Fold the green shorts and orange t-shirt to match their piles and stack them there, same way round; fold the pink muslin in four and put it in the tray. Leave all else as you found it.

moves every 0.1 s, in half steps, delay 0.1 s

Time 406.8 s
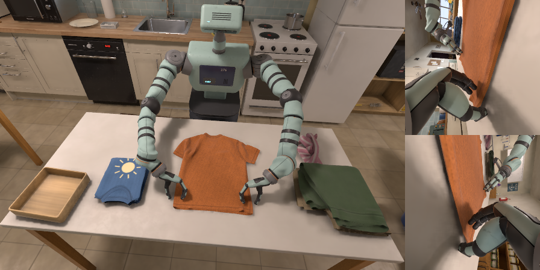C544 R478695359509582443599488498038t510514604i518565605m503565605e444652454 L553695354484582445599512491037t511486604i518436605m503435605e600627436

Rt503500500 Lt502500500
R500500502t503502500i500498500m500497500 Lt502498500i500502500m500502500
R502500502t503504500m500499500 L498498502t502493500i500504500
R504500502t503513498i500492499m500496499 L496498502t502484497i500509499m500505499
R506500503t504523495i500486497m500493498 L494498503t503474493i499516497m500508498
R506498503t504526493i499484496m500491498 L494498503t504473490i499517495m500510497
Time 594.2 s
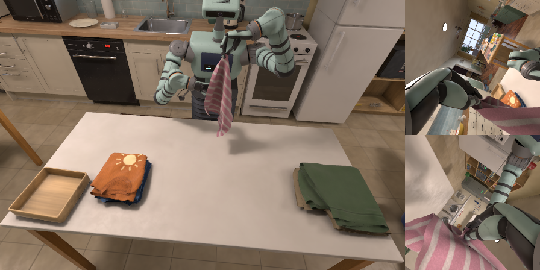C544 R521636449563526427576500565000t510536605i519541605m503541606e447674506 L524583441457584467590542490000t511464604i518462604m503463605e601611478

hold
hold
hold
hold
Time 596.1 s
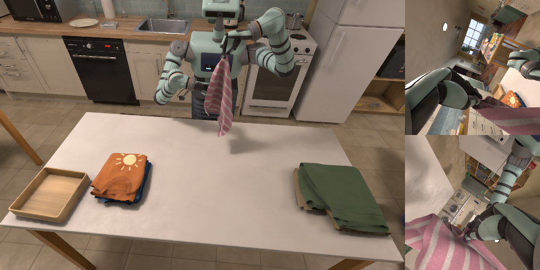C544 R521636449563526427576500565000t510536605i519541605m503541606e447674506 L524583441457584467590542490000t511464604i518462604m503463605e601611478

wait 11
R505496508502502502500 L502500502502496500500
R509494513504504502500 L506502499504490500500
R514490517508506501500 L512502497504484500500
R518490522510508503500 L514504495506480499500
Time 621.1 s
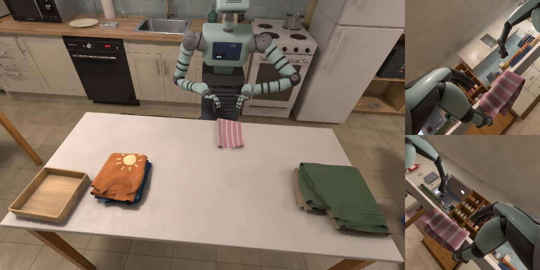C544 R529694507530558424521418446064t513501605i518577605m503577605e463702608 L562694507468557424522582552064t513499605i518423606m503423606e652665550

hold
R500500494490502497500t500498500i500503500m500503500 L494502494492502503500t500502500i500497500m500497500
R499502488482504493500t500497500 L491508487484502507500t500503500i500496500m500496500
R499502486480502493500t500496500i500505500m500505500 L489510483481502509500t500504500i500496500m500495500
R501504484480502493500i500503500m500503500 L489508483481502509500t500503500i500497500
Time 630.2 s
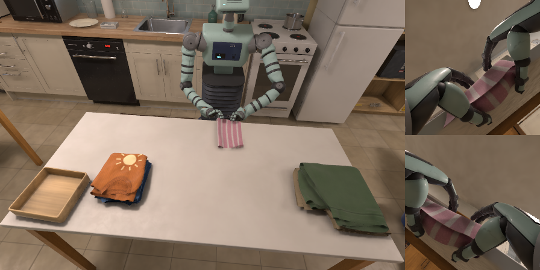C544 R534700483532521408507402480067t513499605i518578605m503580605e478703589 L550702482458521411509598519060t513495605i518423606m503420605e630677545

R499494512t500503500m500496500 L501492514m500505499
R499490512t500504500i500496500m500495500 L501488512t500500499i500501500m500502500
R501490512t500504500 L501488512t500502499i500500499m500502500
R501492512i500496500m500496500 L501488514t500498500i500502500m500502500
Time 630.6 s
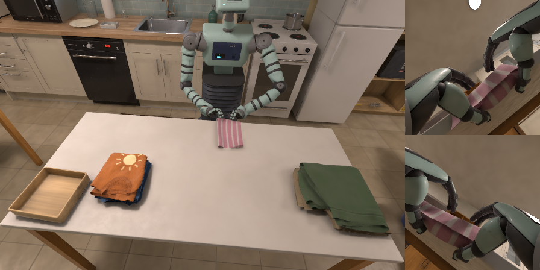C544 R534699486532521408507402480059t513503605i518575605m503575605e478704592 L550701484458521411509598519054t513492605i518427606m503424605e632677545

R499492512t500503500m500497500 L499488514t501486499i500510499m500508499
R499490510t500504500i500496500m500496500 L499488512t500498500i500503500m500505500
R500490508 L501488510t500494499i500504500
R500490508t500504500i500496500m500497500 L502488508t499504500i500499500m500502501e504492494
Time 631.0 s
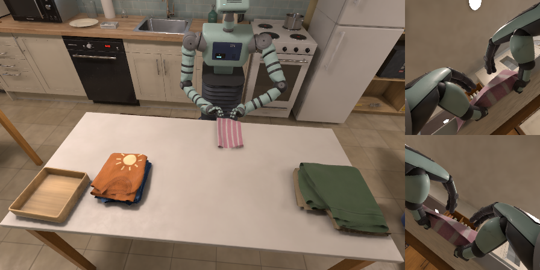C544 R534697488532521408507402480051t513507605i518571605m503571605e478704594 L550699487458521411509598519043t513487604i518432605m504430605e633676546

R500490506t500504500i500498500 L502488506
R500490506t500506500i500496500m500497500 L500486506t500501500i500501500m500502500
R500490506t500501500i500498500 L500486506t500497500i500502500
R500490506t500502500i500498500 L502488506t501492499i500505499m500502499
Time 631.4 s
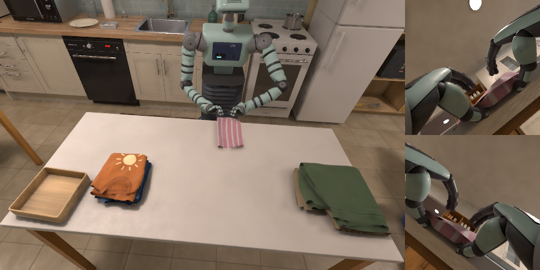C544 R534696489532521408507402480043t513511605i517567605m503568606e478704595 L551696488458521411509598519043t513488604i518433605m504432605e635675545

Rt501514498i500490499m500494499 Lt500501500i500501500m500501500
Rt500501500i501500500m500499500 Lt500502500i500499500m500501500
Ri500502500 L500496502
Lt500502500
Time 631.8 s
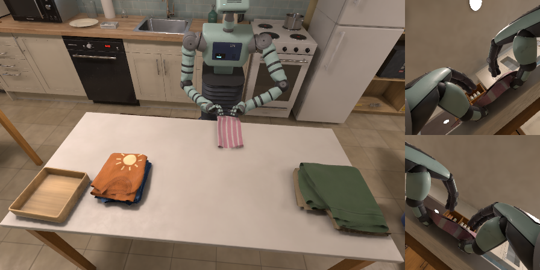C544 R534695489532521408507402480037t513515605i518565605m503565605e478704595 L551696488458521411509598518041t513487604i518434605m504433605e635675545

hold
Rm500501500
Rt500502500i500498500m500498500 Lt500498500i500502500m500503500
R498498504t500506499i500497499m500498499 L500498502t500493500i500504500m500502500
Rt500502500i500498500m500498500 L500498504t500498500i500502500
R500498504t500505500i500497500m500498500 Lt500496500i500502500m500501500
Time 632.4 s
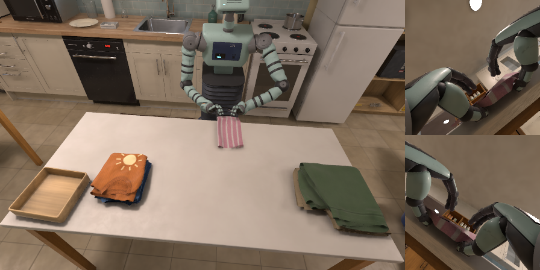C544 R534696489532521408507402480036t513515604i518564605m504565605e478704596 L551696488458520411509598518036t513485604i518436605m504435605e635675545

Rt501513497i500491499m500495499 Lt501487498i500509499m500506499
R500498504t500503500i500496500m500496500 L500498504t500497500i500504500m500505500
Rt500505499i500497500m500497500 Lt500498500m500501500
R500500504t501512497i500492498m500495499 L500498504t501490497i500507498m500504499
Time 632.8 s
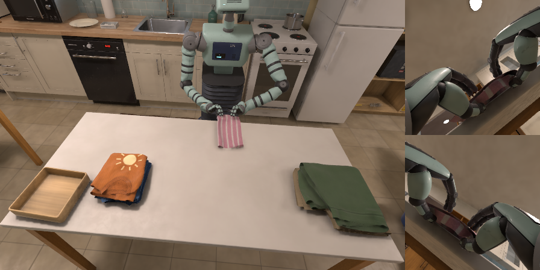C544 R534696490532521408507402480024t513522604i517559605m504560605e478704596 L551696489458521411509598518025t513478604i518441605m504440605e635675545

Rt500501500i500497500m500496500 Lt500498500i500504500m500504500
R498498504t500499501i500498500m500496500 L502498504
R498498504t500505499i500496500m500497500 Lt499501502i500501501m500503501
Rt502520493i500487496m500493498 L500498504i500502501m500504501
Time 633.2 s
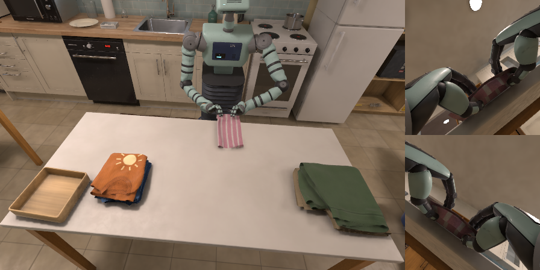C544 R533696490532521408507402480018t513525604i518555604m504556605e477704596 L551696489458521411509598518019t513475604i518445605m504443605e635675546

R500500502t503530486i499480492m500490496 Lt500498500i500501500m500501500
R500500504m500490496 L500498504t501486496i500509497m500506498
R500500504i499485494 L500500504t500496500i500504500m500505500
R500500504t503520490
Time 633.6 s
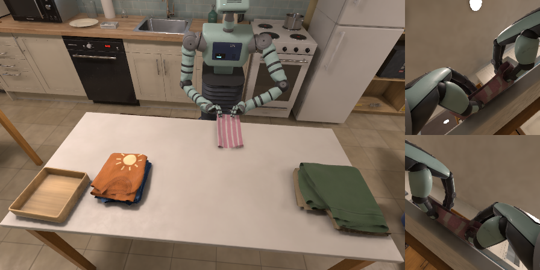C544 R533697490532521408507402480000t513537600i515548603m503548602e477704597 L551696490458520411509598518007t513469603i518450604m504448604e635675546

Rt504520489i502484493m501494498 L500500502t499501502i500500502m500503501
R498500504t505521488i503483492 L502500504t500498501i500504500m500505500
Rt505521488i503482492m501493498 L502500504t500496500i500505500m500505500
Rt504522488 Lt500495500i500506500m500505500
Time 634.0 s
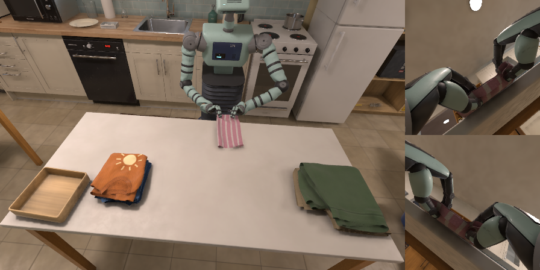C544 R533698491532521408507402480000t513538601i516548604m504548603e477704597 L551697490458520411509598518003t513468605i518452605m504453605e635676546

Ri499482492m500492497 Lt500495500i500505500m500505500
Lt500494500i500507499m500506500
Rt503523487i498481491m500491496 Lt500492499i500507498m500507499
Lt501487496i499509497m500505497
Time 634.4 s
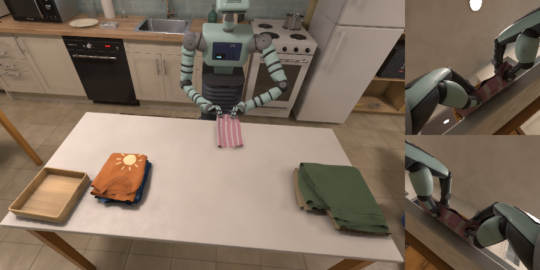C544 R533697491532521408507402480000t514538601i520547604m504548604e477704597 L551697490458520411509598518000t513468606i518456606m503456607e635676546

Lt502471489i497518492m501511494
Rt503524486i497481491 Lt505459479i496526486m501515491
Lt505458477i496526485m501517490
Rm499490496
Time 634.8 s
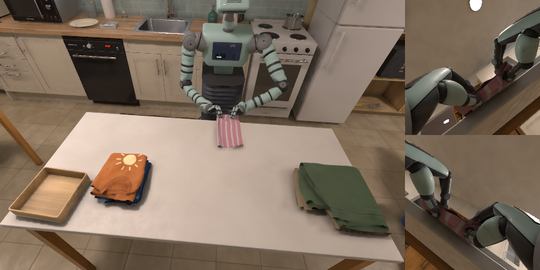C544 R533697491532521408507402480000t514537602i519547604m505548604e477704597 L551697490458520412509598518000t513467606i519457606m505455608e636676546

Ri498481490
Rt503525486 Lm501517490
Ri498480490
hold
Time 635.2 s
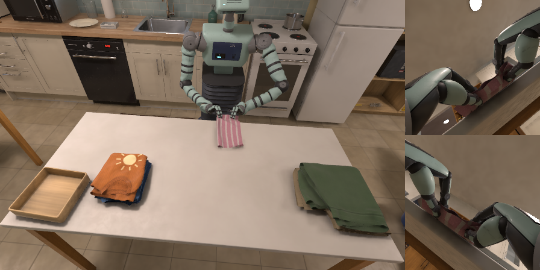C544 R533697491532521408507402480000t513537602i518547605m502547604e477704597 L551697490458520411509598518000t513467606i518457606m503455607e635676546

hold
Rt504526485m502490495e525502512
Re545506521
Re547504521
Re545504517
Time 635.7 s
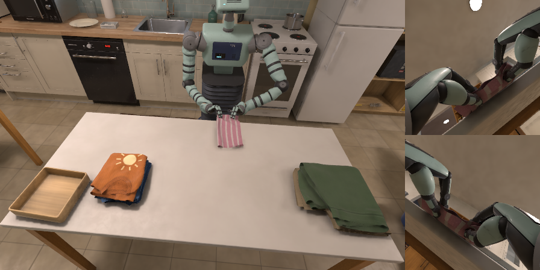C544 R533697491532521408507402480000t514538602i518547605m505548605e484705601 L551697490458520411509598518000t513467606i518457606m503455607e635676546

Re543500515
Rm499489495e543500513
R500494502 L498492502502500500500
R500486500504500500500 L498486502506498498500
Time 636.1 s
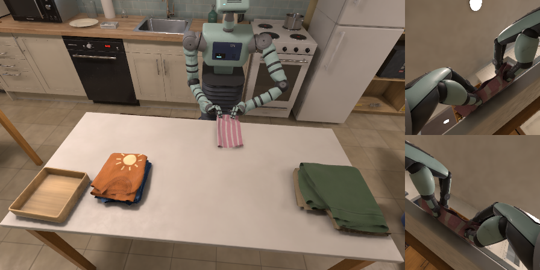C544 R533697491532521408507402480000t513538602i518547605m503547605e492705604 L551697490458521412509598519000t513467606i518457606m503455607e636675546

R500476500510500503500i498479489 L498476500508498495500
R500468498514500505500 L498468498512500493500
R500462496518498507500 L500464496516498493500
R498460492520498507500 L498460494519498491500e515462481
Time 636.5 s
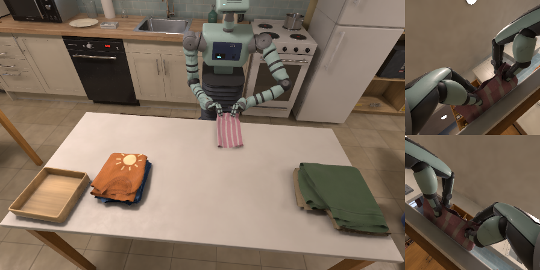C544 R533692490531532411511405470000t513538602i518547605m503547605e490705604 L551692489461531413513595529000t513467606i518457606m503455607e639671544

R499458488520498507500 L499458488521500491500e515454477
R499458484522498507500 L499458486521500491500e513454479
R499460482522498507500 L497460482521502491500
R499460478520500507500 L497460478521502489500
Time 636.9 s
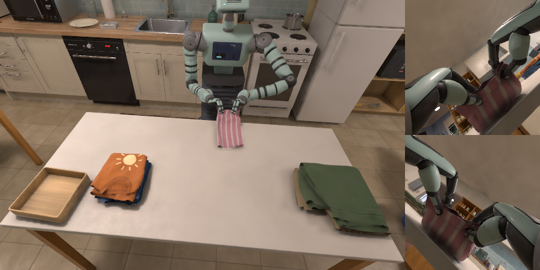C544 R533684486531547417517412456000t513538602i518547605m502547605e487705597 L551684486463547420519588543000t513466606i518457606m503458606e642661540

R498462474520500507500 L500460474519502489500t505460478
R498464472522498507500e488488435 L500464472519502491500
R500468472521498509500e478482429 L498468470521500491500
R500472470521500509500e475478426 L498472470521500489500
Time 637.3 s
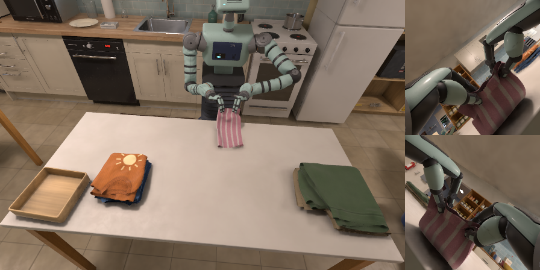C544 R533677480528561426522421443000t513538602i518547605m502547605e485702583 L551677480466561428526579556000t513465606i519456606m503458606e643650535

R498476468520500507500e475472424 L498474468521502489500
R498478468520498507500t504526485e473466424 L498476466521502491500
R500478466521498509500e473458422 L498478464519500491500
R498478462521500509500e483456425 L498480462519500489500
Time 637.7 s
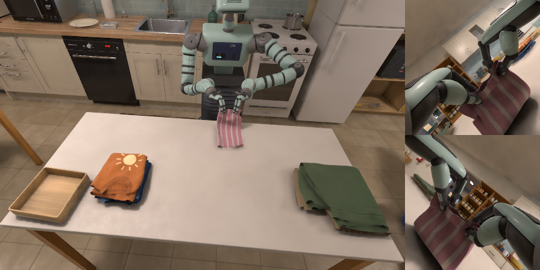C544 R533673473525574437527433431000t513538602i518547605m502547605e479695567 L551673472471573439532568566000t513465606i519456606m503458606e642638531

R498482460520500507500e496458434 L498482462521502489500
R498486460520498507500i498478489 L498484462521502491500
R500488462520498507500m502488494 L498488462519502491500
R498492462518498507500 L498492462517502491500
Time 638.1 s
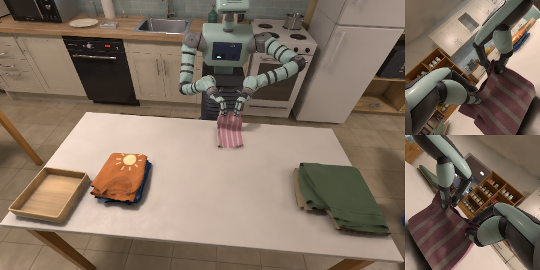C544 R533671464520584450531446422000t513538602i519547605m503548605e479686554 L551671463476584451537555575000t513465606i519456606m503458606e637628528

R498496462516498507500 L498498462517502491500
R498502462516498507500 L498502462517502491500e463462486
R498506462516498507500 L498504462515502491500e461464488
R498506462516498507500 L498506462514502493500e455468487
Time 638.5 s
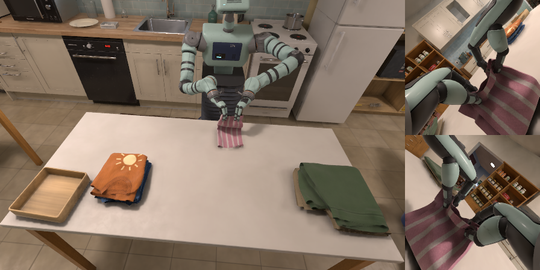C544 R533673455517591461535458417000t514538602i519547605m505548606e481678545 L550673454481591462542542580000t513464606i519456606m503458606e630620525

R500506464514498507500 L498506466514502493500e455474489
R500510468512498505500 L498508468510502493500e453480489
R498514470508498504500 L500512470508502495500
R498518472506498504500 L500518470506502496500
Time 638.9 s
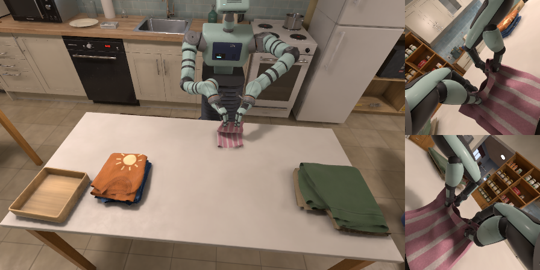C544 R533676447513595470539467414000t514538602i519547605m505548606e483670539 L550676447484594471545533583000t513464606i519456606m503458606e621615523

R500518474506498502500 L500518472504502496500
R499520478504498502500 L499520478504500496500
R499518482502500502500 L499518484504500498500
R501512488502500502500 L499514490502500498500
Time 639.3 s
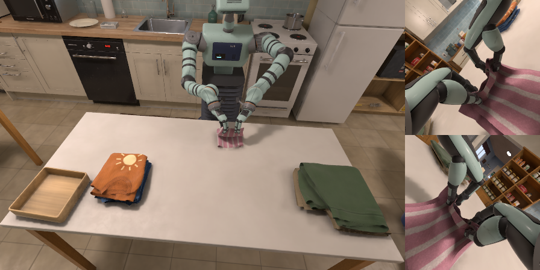C544 R532681441512596474540471413000t514538602i519547605m505548606e486666536 L550681441486596475547529584000t513464606i519456606m503458606e613616522

R500506496 L500506496
hold
R500496502500500500500 L500498506
hold
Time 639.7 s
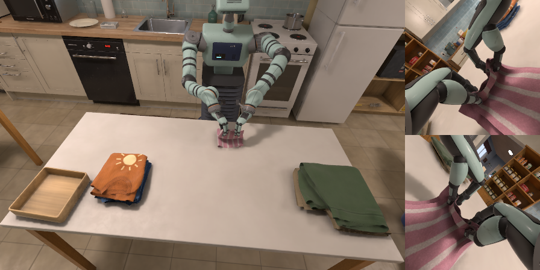C544 R532682440511596475541472413000t514538602i519547605m505548606e486665536 L550682439486596475547528584000t513464606i519456606m503458606e611616521

hold
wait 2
R500496504 L501498510
hold
hold
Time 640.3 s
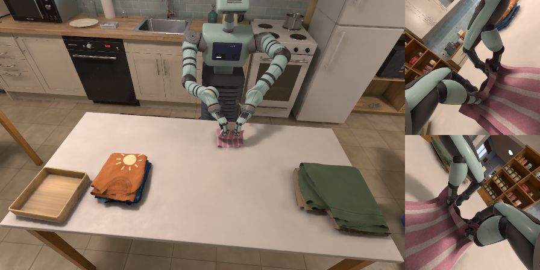C544 R532682440511596475541472413000t514538602i519547605m505548606e486665536 L550682440486596475547528584000t513464606i519456606m503458606e612616521

R500496504 L502498506
hold
hold
R500504500 L502506502
R500512496 L502516500
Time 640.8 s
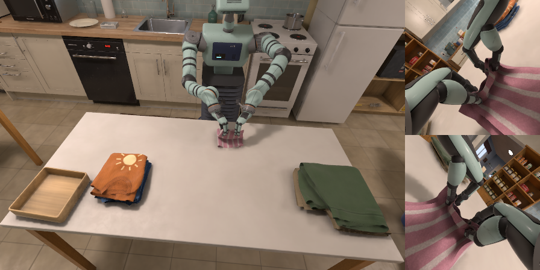C544 R532683440512596475541472413000t514538602i519547605m505548606e486665536 L550683440486596475547528584000t513464606i519456606m503458606e612617521

R498516496 L500520498
R498516496 L500518498
R498516496 L502518498500500500500
R498514496 L502518498
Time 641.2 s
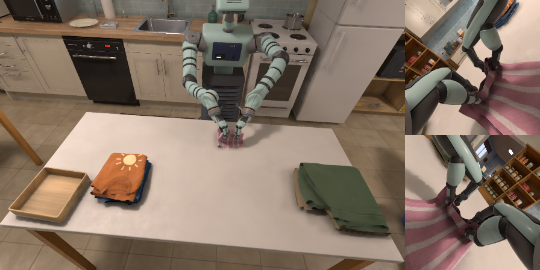C544 R532687438511596475541472413000t514538602i519547605m505548606e487665535 L550688438486596476547528584000t513464606i519456606m503458606e609621521

R498514496 L500518500
R498514496 L502516500t505462479
R498508496t502519490i497483492m499491495 L500510500t503471486i497521490m501509494
R500498498t500504498i498494497m498497498 L500502500t501486495i498511496m500504497
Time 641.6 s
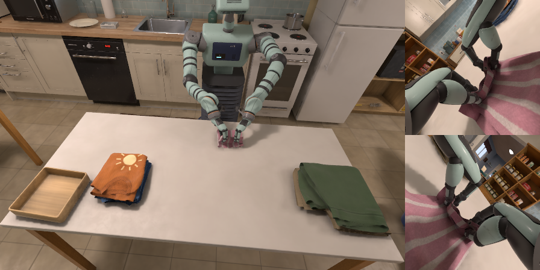C544 R532691437511596475541472413000t514538602i520547605m505548606e488664535 L550692437486596476547528584000t513464606i519455606m504458606e607624521

R502494498498502500500t499492502i498502500m498502500 L500498502498498500500t500503499i499498499m500495499
R502496498t498491502 L498496502t499499499i499501499m499500499
R502496498498502498500t499487502i498506500m500505500 L498496502498498502500t500504498i499496499m500494499
R502494498498502498500t499493501i499503500m500502500 L498494502t500499498i500498499m500499500
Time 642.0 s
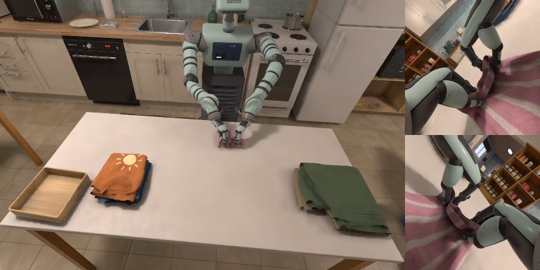C544 R533691435512596474539471413007t513530604i518550605m503550606e489663535 L550692435486596475546529584000t512467605i518455606m504455605e606625521

R502494498496502498500t500493500i500506500m500505500 L498494500496498502500t500505498i500493497m500493500
R502494496494504498500t500498500i500502500m500502500 L498494500494496502500t500503499i500497499m500498500
R500494494494504498500t500495500i500505500m500506500 L498496498494494504500t500508500i500493500m500493500
R500494494492504498500t500498500i500502500m500503500 L500496496494494504500t500505501m500496500
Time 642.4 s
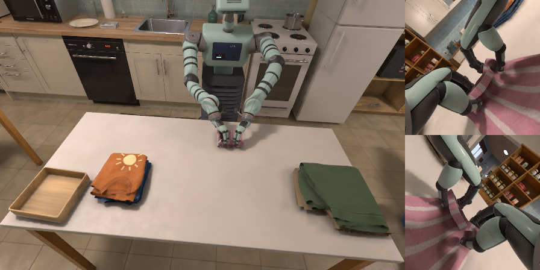C544 R533690433513595470537468413018t512524604i518554605m503554605e490662534 L549691434485595471543532584008t512471603i518450604m504450605e606627521

R500494494490504497500t500497500i500503500m500504500 L500496496492496503500t500508501i500492501m500492500
R497494492490504497500i500502500 L502494494490498505500t500504501i500496501m500496500
R497494490490504495500 L504494492488498505500t500505500i500496500m500495500
R497494490488504495500t500499500 L505496490488496505500t500502500i500498500m500498500
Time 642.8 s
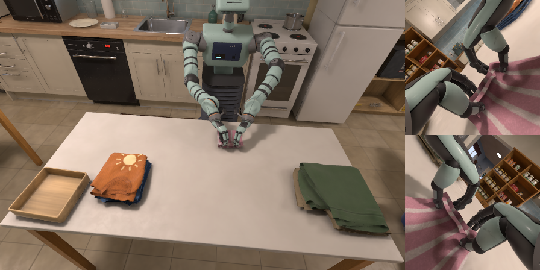C544 R533690431514592463533461414024t512521604i518557605m503558605e490663535 L550690431483592464540540583022t512478604i518443605m503443605e608633521

R497496492488504497500i500501500 L503498490490496505500t500502500m500498500
R495496492488504495500t500499500 L502498492490496505500i500499500
R495494490488504495500 L503496490488496505500i500499500
R497492490490502497500t500498500i500501500m500501500 L505492490490496505500t500502500i500498500m500499500
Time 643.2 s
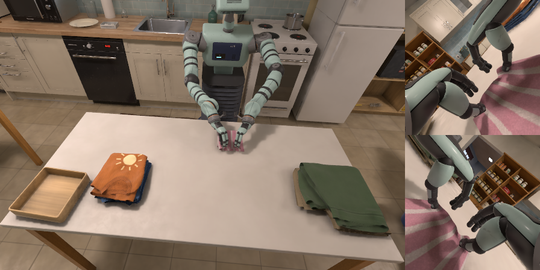C544 R532689427516588455529452417025t512521604i518558605m503558605e491663535 L550690427481588456535548581025t512479604i518442605m503442605e609640522

R498480494492502498500i500501500 L502482494492498503500m500499500
R498470498494502498500t500498500i500502500m500502500 L502470496494500502500t500502500i500498500m500498500
R500464498494500498500 L500462498494500502500
R500464498 L500464500
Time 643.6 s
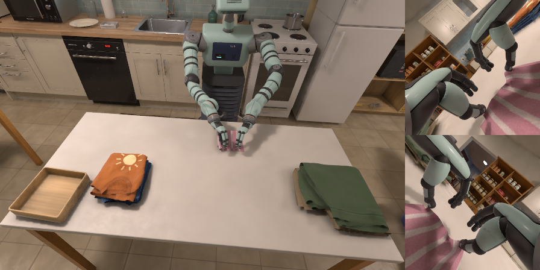C544 R532684425517585451528448419029t512519604i518560605m503560606e491662534 L551685425480585452534552578029t512481604i518440605m503440605e610640522

R500474500 L500478502498500502500
R500488504498500500500 L500490502
hold
hold
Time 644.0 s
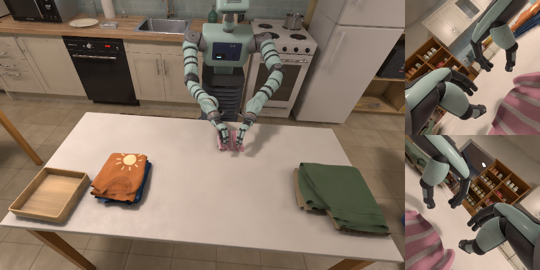C544 R532682425517585450528447420029t512518604i518560605m503560606e490661534 L551683425479585451533553578029t512481604i518439605m503439605e611639522

hold
hold
L500496504
hold
R500496506 L500496504
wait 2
